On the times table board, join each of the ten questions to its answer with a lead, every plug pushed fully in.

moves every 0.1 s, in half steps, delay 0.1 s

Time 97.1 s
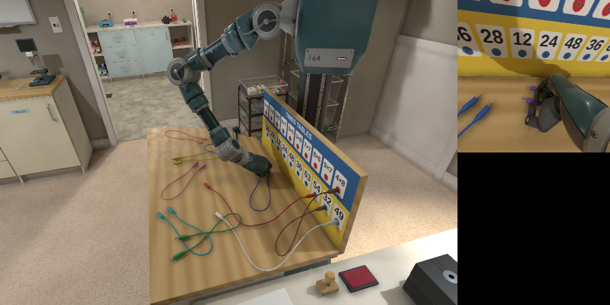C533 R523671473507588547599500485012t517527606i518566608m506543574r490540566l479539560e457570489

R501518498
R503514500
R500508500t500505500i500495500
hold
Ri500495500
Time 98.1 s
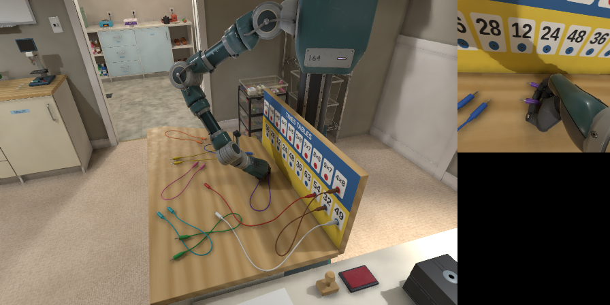C533 R523675473507588547599500485002t519533606i519557607m506543574r490540566l479539560e459573489

Rt500504498i501496498m500500499r500500498l500500498
R499506502t500508496i502492496m500500497r500500497l501500497
Rt500509496i502491496r500500497
Ri501492496m500500497r500500497l501501497
Rt499509497m500500497r500500497
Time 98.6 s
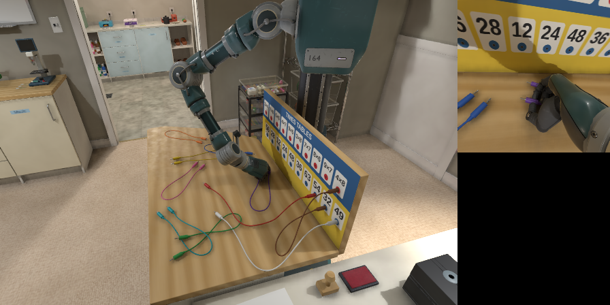C533 R523675472507588547599500485000t519535605i520556607m506543571r490540563l479539557e459573489

R502504501m500500497r500500497l500500498
R502506501m500500497r500500497l500500498
hold
Rm500500497r500501497l500501498
hold
Rm500501497l500501498
R500498500
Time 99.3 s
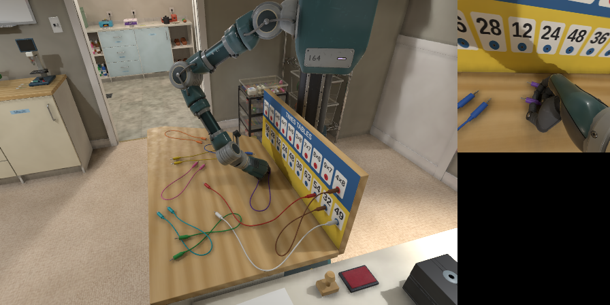C533 R523675473507588547599500485000t519535605i519556607m506543565r490541557l478541552e459573489

R500486500499500502500r500502499l500501499
R501468498
R504452495500502500500t501506497i501494497m500501499
R507440480500510500500t500503498i500496499
R513434460502520501500
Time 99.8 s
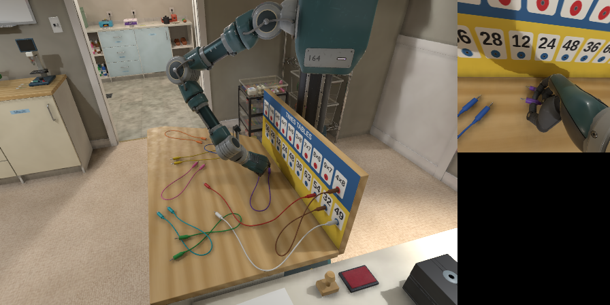C533 R523668472507588546599500484001t518535606i519556607m506545563r490543556l478542551e457569489

R521436436502530501500m500500501
R528444413501540498500i501496498
R532448401501548498500
R531450396501550498500
R533450397500550500500t501505498i501495497
